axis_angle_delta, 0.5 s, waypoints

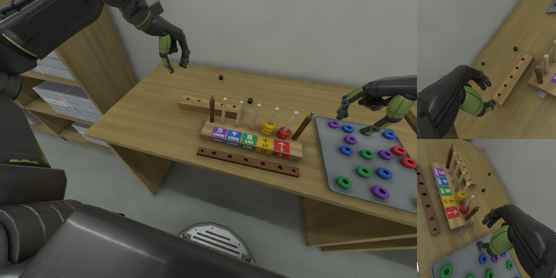R 443 -244 968, 0 3 -100, 75 66 2, 42, tips 15 18 125, 24 75 125, 6 75 126, -10 40 66, -21 39 59. L 516 252 1001, 2 -2 -100, -91 42 -3, 32, tips 15 -23 124, 24 -70 125, 6 -71 126, -10 -40 66, -21 -40 59. Base. Camera 94 22 1223, 60 18 -78, 29 -96 0

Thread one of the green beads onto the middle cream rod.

right position: -2.3 -12.1 -11.7; rotation: -0.61 -0.54 -0.59 1.6; thumb: 0.0 0.0 0.0; index: 0.0 0.1 0.0; middle: 0.0 0.0 0.0; ring: 0.0 0.0 0.0; little: 0.0 0.0 0.0
left position: 0.0 -0.1 0.0; thumb: 0.0 0.0 0.0; index: 0.0 -0.1 0.0; middle: 0.0 0.0 0.0; little: 0.0 0.0 0.0
